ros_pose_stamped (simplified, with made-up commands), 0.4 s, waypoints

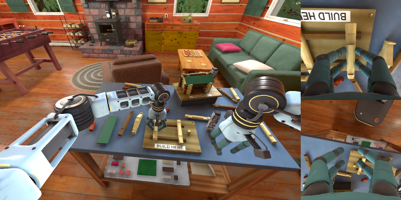R 397 -176 190, 1 0 -100, -34 94 -1, 32, tips 19 -24 131, 19 24 131, -19 24 131, -19 -24 131. L 529 82 55, -1 4 -100, -14 99 4, 16, tips 19 15 131, 19 -16 131, -19 -16 131, -19 16 131. Base. Head 13 40. Camera 137 18 575, 74 18 -65, 23 -97 0
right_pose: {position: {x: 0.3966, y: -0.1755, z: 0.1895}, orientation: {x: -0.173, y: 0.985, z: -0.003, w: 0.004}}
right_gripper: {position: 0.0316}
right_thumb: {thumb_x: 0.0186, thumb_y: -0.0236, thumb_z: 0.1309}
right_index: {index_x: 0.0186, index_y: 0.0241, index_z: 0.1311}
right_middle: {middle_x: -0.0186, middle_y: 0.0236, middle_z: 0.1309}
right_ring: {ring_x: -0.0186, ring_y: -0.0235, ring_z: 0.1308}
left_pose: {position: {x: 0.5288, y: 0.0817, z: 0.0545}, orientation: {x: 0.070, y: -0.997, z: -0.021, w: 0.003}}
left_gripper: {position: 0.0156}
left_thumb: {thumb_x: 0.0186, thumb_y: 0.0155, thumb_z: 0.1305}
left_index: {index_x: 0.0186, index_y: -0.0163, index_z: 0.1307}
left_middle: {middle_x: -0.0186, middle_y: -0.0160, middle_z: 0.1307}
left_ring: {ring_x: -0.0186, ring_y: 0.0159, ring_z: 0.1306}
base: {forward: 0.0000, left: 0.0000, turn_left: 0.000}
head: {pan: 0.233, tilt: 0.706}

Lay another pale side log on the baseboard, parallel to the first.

right_pose: {position: {x: 0.3975, y: -0.1744, z: 0.1893}, orientation: {x: -0.173, y: 0.985, z: -0.003, w: 0.003}}
right_gripper: {position: 0.0315}
right_thumb: {thumb_x: 0.0186, thumb_y: -0.0230, thumb_z: 0.1309}
right_index: {index_x: 0.0186, index_y: 0.0243, index_z: 0.1311}
right_middle: {middle_x: -0.0186, middle_y: 0.0237, middle_z: 0.1309}
right_ring: {ring_x: -0.0186, ring_y: -0.0245, ring_z: 0.1307}
left_pose: {position: {x: 0.5308, y: 0.0821, z: 0.0325}, orientation: {x: 0.067, y: -0.998, z: -0.013, w: 0.002}}
left_gripper: {position: 0.0014}
left_thumb: {thumb_x: 0.0186, thumb_y: 0.0057, thumb_z: 0.1271}
left_index: {index_x: 0.0186, index_y: -0.0008, index_z: 0.1243}
left_middle: {middle_x: -0.0186, middle_y: -0.0011, middle_z: 0.1245}
left_ring: {ring_x: -0.0186, ring_y: 0.0011, ring_z: 0.1244}
